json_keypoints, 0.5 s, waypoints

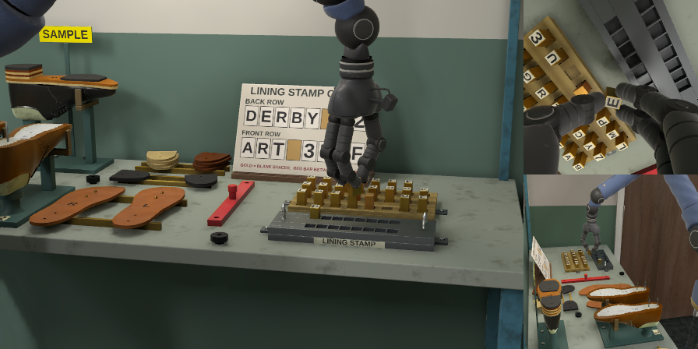R 447 -837 895, 4 -1 -100, -70 71 -3, 11, tips 0 -17 176, 15 15 177, -15 18 178. Base. Camera -1084 -784 1294, 96 7 -25, 7 -100 -1
{"arm": {"points": [443.1, -835.8, 1014.5, 458.4, -848.3, 895.1, 436.4, -826.1, 894.0], "thumb": [0.0, -17.3, 176.5], "index": [15.2, 15.2, 177.1], "middle": [-15.2, 17.7, 178.2]}, "base": [0.0, 0.0, 0.000]}

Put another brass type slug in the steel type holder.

{"arm": {"points": [398.4, -789.8, 1011.9, 414.6, -791.2, 892.6, 394.6, -791.0, 891.5], "thumb": [0.0, -11.5, 173.6], "index": [15.2, 13.3, 176.4], "middle": [-15.2, 10.0, 175.4]}}
